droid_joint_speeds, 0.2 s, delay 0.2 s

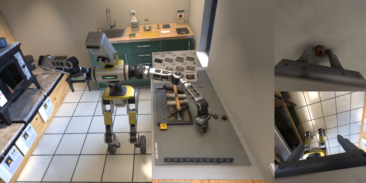R joints 147 43 -107 113 -43 97 -113, 303 -157 340, 0 0 -100, 0 -100 0, 110. L joints 64 79 -73 57 86 -69 23, 403 671 25, 14 15 -98, 71 -71 0, 55. Torso joints 375. Base. Camera 1281 338 1037, -80 -9 -60, -5 99 -9

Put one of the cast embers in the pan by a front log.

[0.00, 0.00, 0.00, 0.00, 0.00, 0.00, 0.00, 0.00, 0.00, 0.00, 0.00, 0.00, 0.00, 0.00, 0.00, 1.00, 0.000, 0.000, 0.000, 0.00]
